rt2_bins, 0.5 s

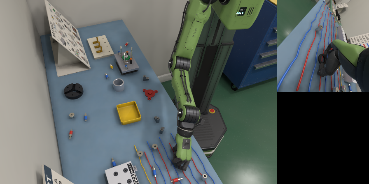R 574 -341 -1, 0 -34 -94, 100 1 0, 20, tips 17 22 107, 17 70 108, 6 44 65, -10 42 57. Base. Camera 970 -551 927, -65 7 -76, 10 99 1

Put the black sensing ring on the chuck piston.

0 128 128 164 128 128 128 241 128 128 128 128 128 128 128 128 128 128 128 128 128 128 128
